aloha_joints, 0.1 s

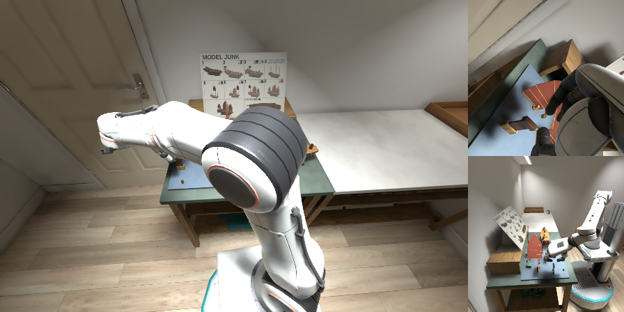R joints -48 16 98 -69 74 47, 551 321 125, 2 -34 -94, 100 -5 4, 12, tips 25 42 155, 25 90 157, 9 62 106, -14 57 94, -30 56 85. Torso joints 382. Base. Head -8 47. Camera 20 147 648, 67 -10 -73, -14 -99 0
[-0.845, 0.282, 1.702, -1.206, 1.290, 0.812, 0.09, 0.025, 0.042, 0.155, 0.025, 0.090, 0.157, 0.009, 0.062, 0.106, -0.014, 0.057, 0.094, -0.030, 0.056, 0.085, 0.382, 0.000, 0.000, 0.000, -0.140, 0.821]

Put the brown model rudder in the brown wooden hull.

[-0.847, 0.284, 1.720, -1.214, 1.270, 0.843, 0.09, 0.024, 0.043, 0.155, 0.024, 0.090, 0.157, 0.009, 0.062, 0.105, -0.015, 0.057, 0.094, -0.030, 0.056, 0.085, 0.382, 0.000, 0.000, 0.000, -0.140, 0.821]
